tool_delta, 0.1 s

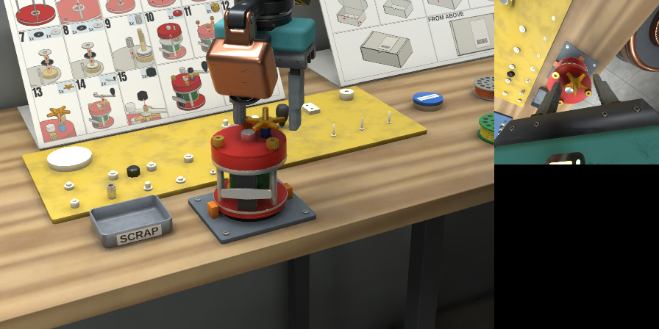R 12 386 889, 0 100 0, 94 0 -33, 60. Base. Camera 515, -1 45 89, 100 3 0

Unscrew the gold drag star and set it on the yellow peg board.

R499500499500500575500 B500500500
